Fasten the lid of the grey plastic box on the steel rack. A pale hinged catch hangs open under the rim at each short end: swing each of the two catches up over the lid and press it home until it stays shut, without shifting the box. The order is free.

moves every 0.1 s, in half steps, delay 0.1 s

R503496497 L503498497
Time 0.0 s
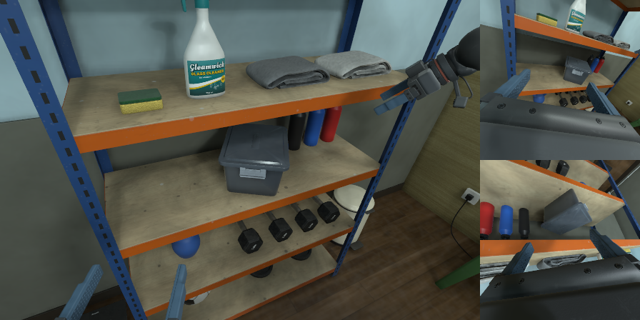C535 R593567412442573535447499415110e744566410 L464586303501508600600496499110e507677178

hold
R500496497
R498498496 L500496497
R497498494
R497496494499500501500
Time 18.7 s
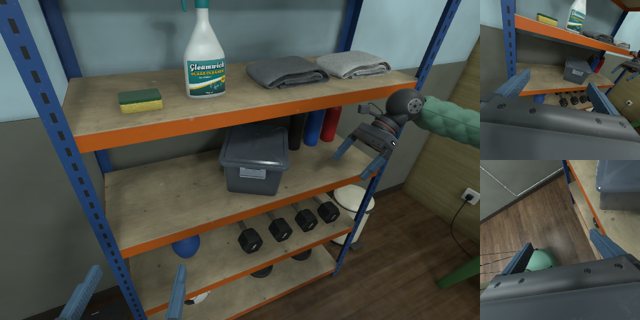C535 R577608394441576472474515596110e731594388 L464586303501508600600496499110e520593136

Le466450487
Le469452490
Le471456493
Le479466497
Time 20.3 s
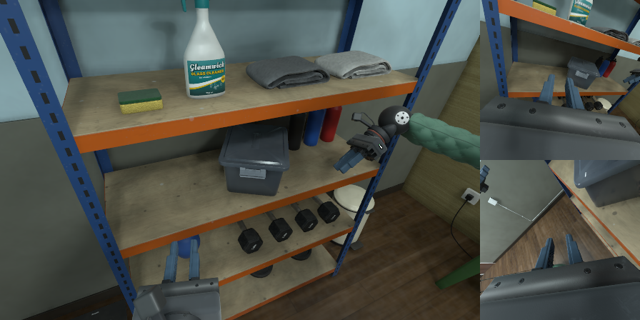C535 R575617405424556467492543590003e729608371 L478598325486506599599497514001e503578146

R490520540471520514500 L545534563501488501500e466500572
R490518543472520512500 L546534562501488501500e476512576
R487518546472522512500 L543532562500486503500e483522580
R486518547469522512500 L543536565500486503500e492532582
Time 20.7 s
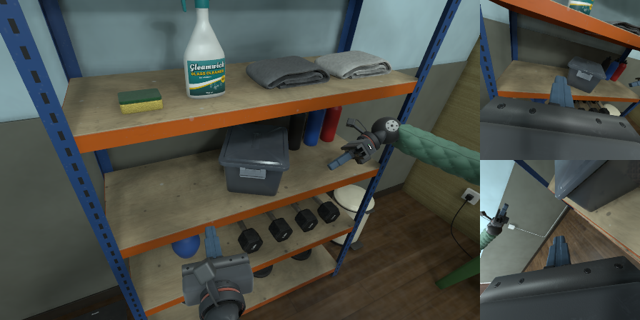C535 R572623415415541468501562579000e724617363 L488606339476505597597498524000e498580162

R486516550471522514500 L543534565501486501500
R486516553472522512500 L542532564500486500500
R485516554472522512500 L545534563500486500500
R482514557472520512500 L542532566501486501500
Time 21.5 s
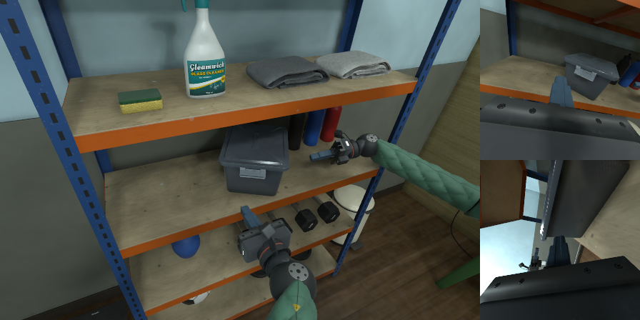C535 R564631442402513486505590543000e703631356 L506622369457503590590499543000e506600197

R477512577472522512500 L538532568501486501500e539542593
R476512582472522512500 L536530567501486501500e544540590
R472512592472522512500 L534530567501486501500e549536592
R470514597472522512500 L532532571501486501500e551534594
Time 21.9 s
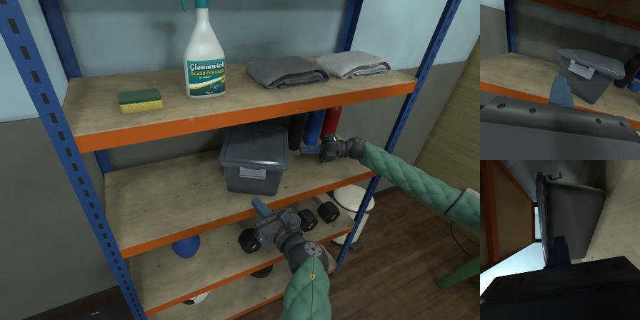C535 R559634458400503498502597524000e692634357 L513629383449501586586500551000e512607211

R467512603473522511500 L527530574501486501500e553528599
R468512599476518508500 L519526570501488501500
R472508586482514508500 L506516561500490500500
R480504560487510505500 L496508543500492500500
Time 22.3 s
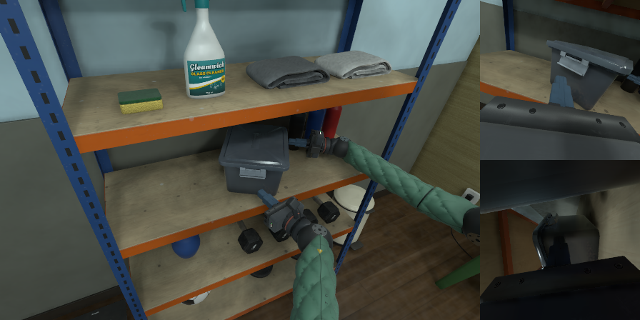C535 R552638483401495513495600503000e672635367 L517636401440500580580500560000e525614234

R488498530 L497500521
hold
R503494494500502500500
R503496497
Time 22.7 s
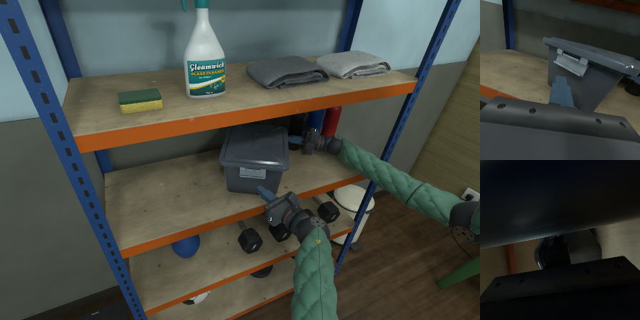C535 R550638487401495516495600501000e669635369 L517637404439500579579500561000e527614237

R501498499
L500498500
hold
R500496500 L501494499
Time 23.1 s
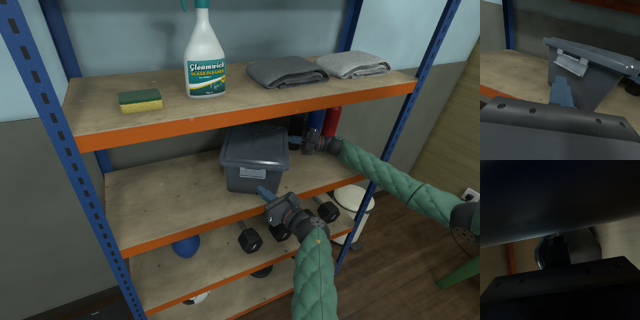C535 R550639487401495516495600501000e669635369 L516637404439500579579500561000e527614238

R501496499
hold
hold
hold
R480496495 L502502504500498500500
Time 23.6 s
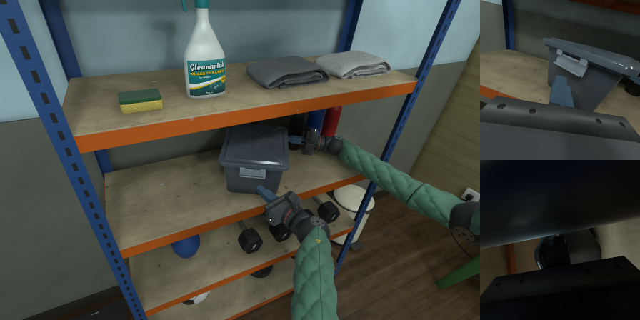C535 R550639487401495516495600501000e669635369 L517637404439500579579500561000e527614238

R456496492 L505508513500496500500
R442498489 L506508517
R440500491500498500500 L508508518
R442498492500496500500 L509502519
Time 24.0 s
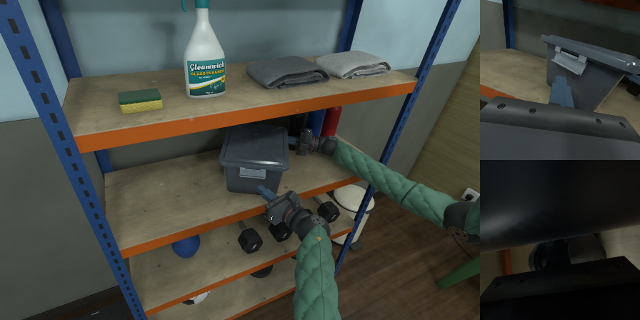C535 R540639486401495516495600500000e661635370 L517639407438500578578500562000e530615242

R449494493501494501500 L508500521
R464494491500492500500 L507496525
R477494490501492499500 L507492531
R490492490501494499500 L504492523
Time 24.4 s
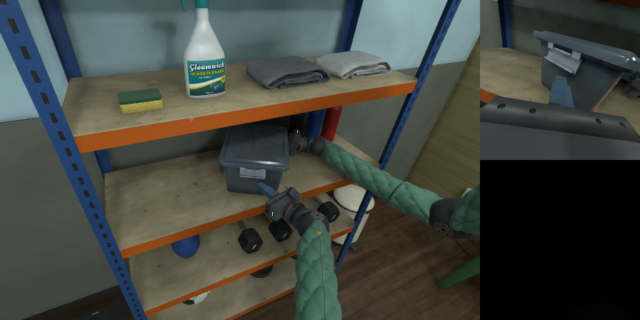C535 R530639485401494511494600500000e655634373 L519639413438500578578500562000e533614248

R497492489500494500500 L503490514
R500494492 L502488504
R500496494 L501486496
L500490492
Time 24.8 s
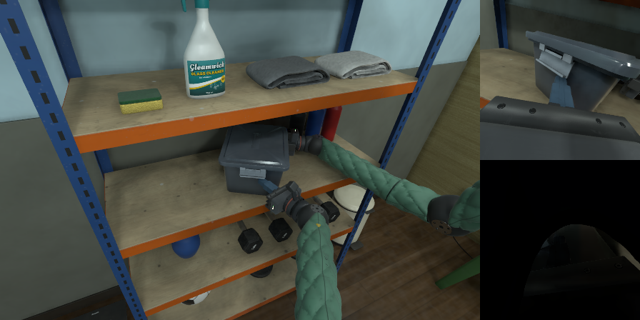C535 R529639484400495508495600500000e655634374 L519638416438500578578500562000e533614250

L500494489
L499494486
L501492482
L501490482e491496497
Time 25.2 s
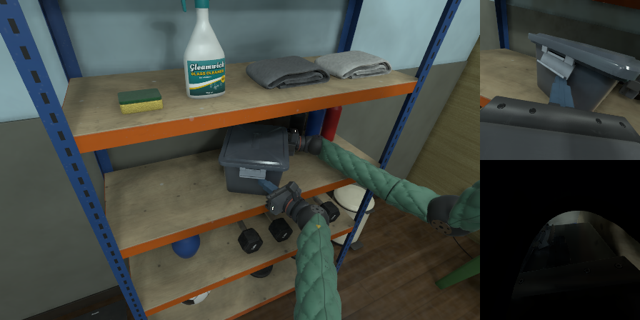C535 R529639484400495508495600500000e655634374 L518638414438500578578500562000e532614247

L501488482
L499486483
L499482486
L499478486
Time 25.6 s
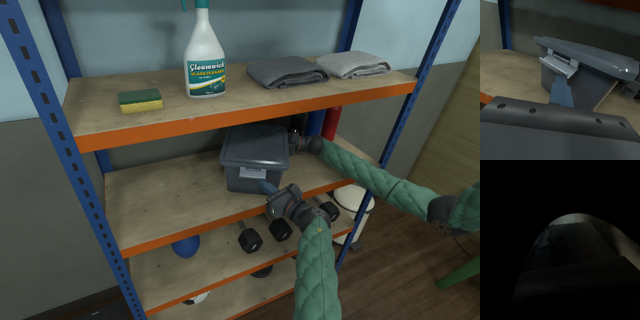C535 R529639484400495508495600500000e655634374 L518636410438500578578500562000e530614244

L499472483
L498472485
L500472489
L503474491
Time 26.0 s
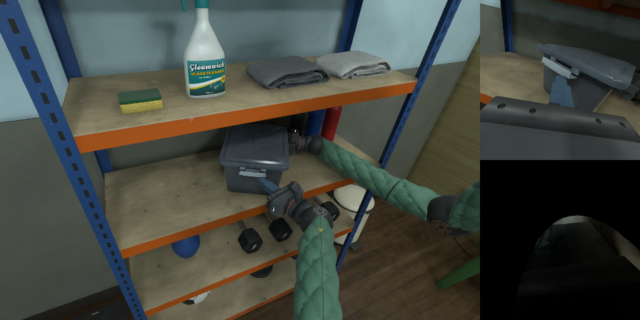C535 R529639484400495508495600500000e655634374 L518631408438500578578500562000e528613242

L501474493
R501494499 L500474497
R501490499 L501476501
R501486499500502500500 L502478504
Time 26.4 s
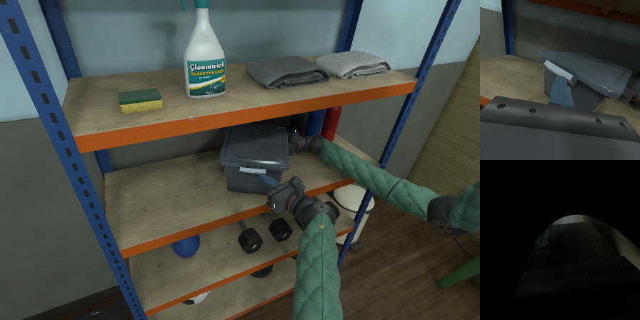C535 R529639484400495508495600500000e655634374 L518626407438500578578500562000e526612241

R503484500 L503478506
R503488503500504500500 L503480506
R503492506501506501500 L503484506
R502492510501508501500
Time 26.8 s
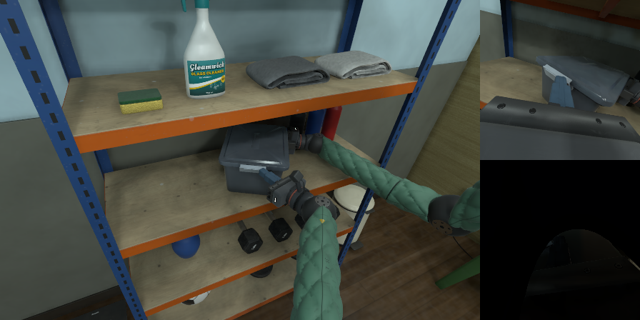C535 R529637484401495510495600500000e655634374 L518622409438500578578500562000e526611243

R503492514500508500500 L501494499
R505490513500508500500
R505490513500510500500e489496506
R505488513501510501500e490496505
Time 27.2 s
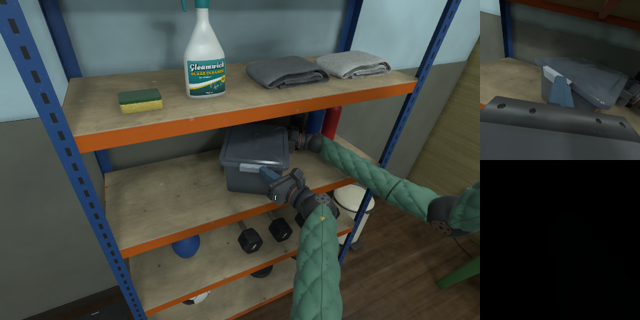C535 R529637488401495516495600501000e655634373 L518622409438500578578500562000e526611243

R505484513501510501500e489498506
R503478508500508500500e493496507
R503474506500506497500e499494513
R503472503498504496500e503490517
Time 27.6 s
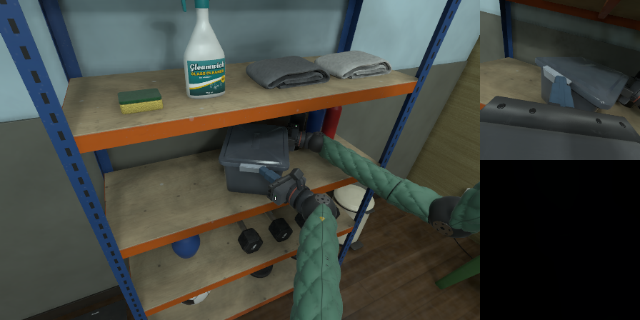C535 R530634490403495522495600501000e656634374 L518622409438500578578500562000e526611243

R503474500498502496500
R503472500500502494500
R501472499500502494500
R503474497498500496500
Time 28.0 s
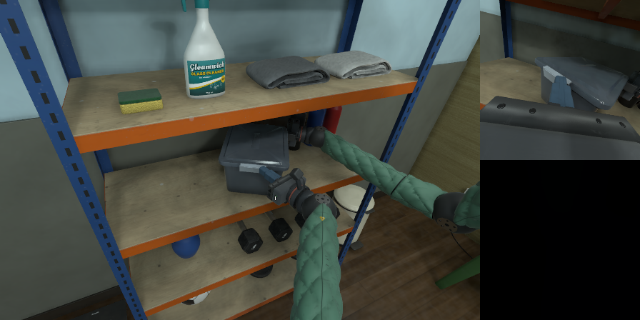C535 R530628492403499525499600501000e662632377 L518622409438500578578500562000e526611243

R501474496498498496500
R501474496500498497500
R503478494500498497500
R501480493500496494500
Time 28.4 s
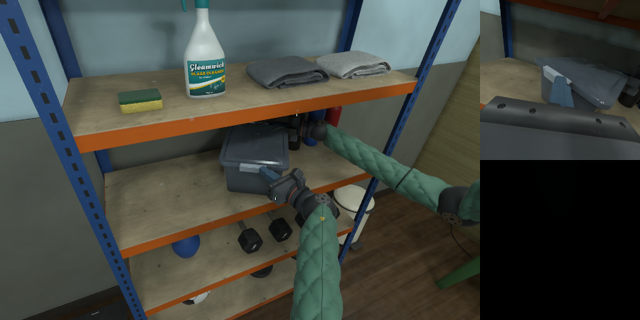C535 R530624491403502524502600500000e665630380 L518622409438500578578500562000e526611243

R501482493500496494500
R503488494
R503492497
hold
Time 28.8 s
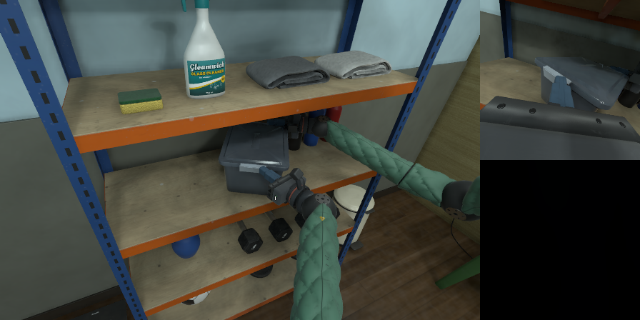C535 R531622490403505522505600499000e668628383 L518622409438500578578500562000e526611243

hold
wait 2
R503494497 L504496496
R503492497 L503494494
hold
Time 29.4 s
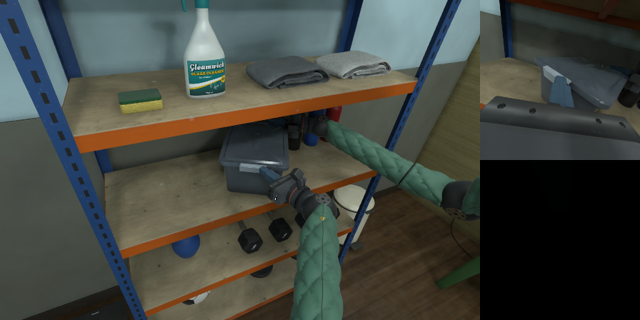C535 R531622490403505522505600499000e668628383 L518622409438500578578500562000e526611243

R501494496
hold
hold
R501496493499496499500 L503496503
R500494489498492496500 L503496508503502500500
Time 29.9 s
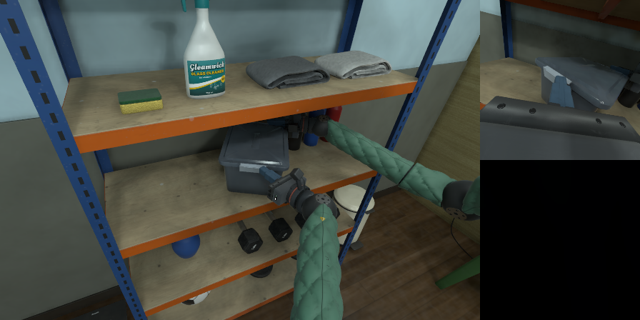C535 R531621490403505522505600499000e668627383 L518622409438500578578500562000e525611242

R499494486500492497500 L503494511
R498494485500492500500 L500496511
R496496480500492500500 L502496513
R496498480500492500500 L503498514
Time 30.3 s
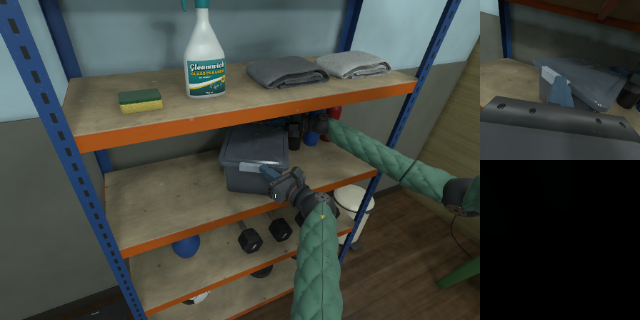C535 R530621489402507517506600499000e669626385 L518621411438499578578499562000e526611244

R495498479500492500500 L503498514
R495498479 L505500513
hold
R496498480 L503500511
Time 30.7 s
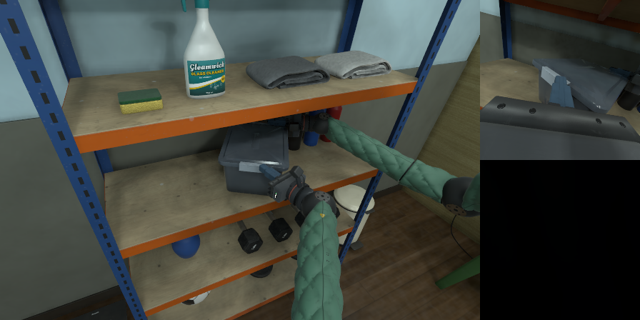C535 R531621489401507516507600499000e669626386 L518621411437499578578499563000e527611245

R497498492497500500500 L503500497e490490507
R500498503497504500500 L501500482e487492493
R503496506500504500500 L498498482e493496493
L500496489
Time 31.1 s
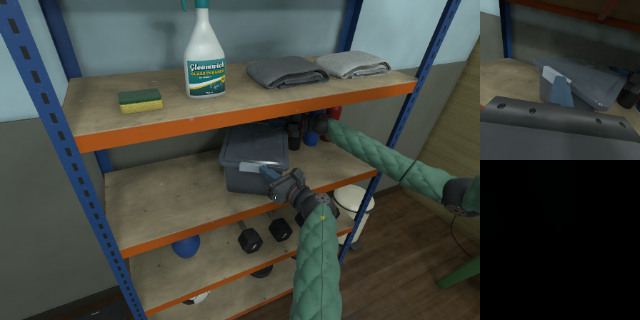C535 R530621490402507518507600498000e669626385 L518621409438499578578499562000e525610242

hold
hold
hold
hold
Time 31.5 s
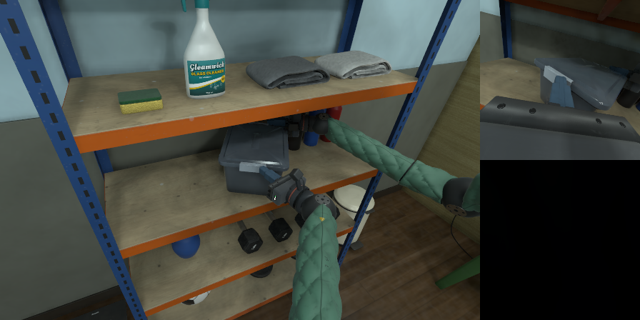C535 R530621490402507518507600498000e669626385 L518621409438499579579499562000e525610242

R500496497
R498498496
hold
hold
hold
